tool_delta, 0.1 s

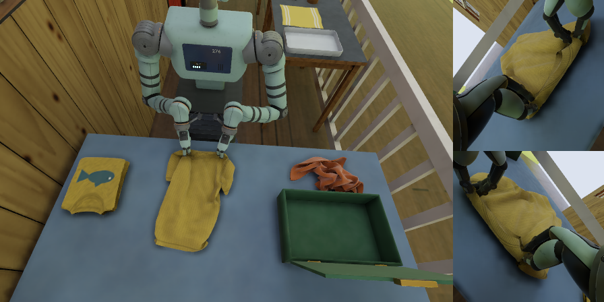R -130 868 538, 0 100 0, 10 0 -99, 0, tips 11 40 101, 17 45 104, 2 49 105. L 23 869 530, 0 100 1, 30 -1 95, 0, tips 14 -36 103, 18 -48 105, 4 -45 104. Base. Camera 1697, 4 85 53, 100 -5 0

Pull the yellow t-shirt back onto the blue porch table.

R500499499500500500508t502486504i500507501m502502500 L501502500500500500510t499510502i500496500m500493501 B500500500
